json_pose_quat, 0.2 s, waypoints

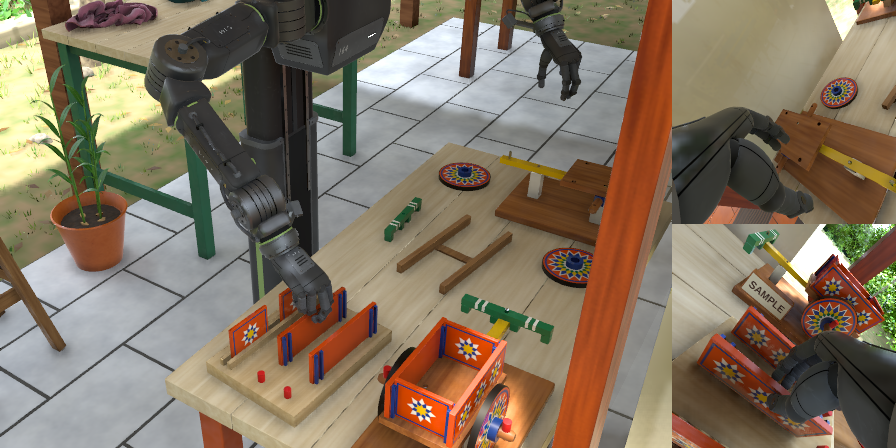R 421 -610 84, 0 0 -100, 100 -10 0, 12, tips 13 28 104, 20 53 105, 5 52 105, -8 34 56, -18 33 50. L 543 99 251, 0 0 -100, -90 43 0, 58, tips 12 -4 105, 20 -74 106, 5 -74 105, -8 -34 55, -17 -33 50. Base. Camera 993 -1396 872, -47 70 -54, 83 55 0
{"right": {"position": [0.421, -0.610, 0.084], "rotation": [0.000, -0.741, -0.672, 0.000], "gripper": 0.012, "thumb": [0.013, 0.028, 0.104], "index": [0.020, 0.053, 0.105], "middle": [0.005, 0.052, 0.105], "ring": [-0.008, 0.034, 0.056], "little": [-0.018, 0.033, 0.050]}, "left": {"position": [0.543, 0.099, 0.251], "rotation": [0.002, 0.535, -0.845, 0.000], "gripper": 0.058, "thumb": [0.012, -0.004, 0.105], "index": [0.020, -0.074, 0.106], "middle": [0.005, -0.074, 0.105], "ring": [-0.008, -0.034, 0.055], "little": [-0.017, -0.033, 0.050]}, "base": [0.000, 0.000, 0.000]}

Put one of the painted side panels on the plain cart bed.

{"right": {"position": [0.421, -0.610, 0.074], "gripper": 0.006, "thumb": [0.013, 0.031, 0.104], "index": [0.020, 0.049, 0.105], "middle": [0.005, 0.049, 0.105], "ring": [-0.008, 0.034, 0.055], "little": [-0.018, 0.033, 0.051]}, "left": {"position": [0.542, 0.099, 0.251], "thumb": [0.012, -0.004, 0.104], "index": [0.020, -0.075, 0.105], "ring": [-0.008, -0.034, 0.054]}}
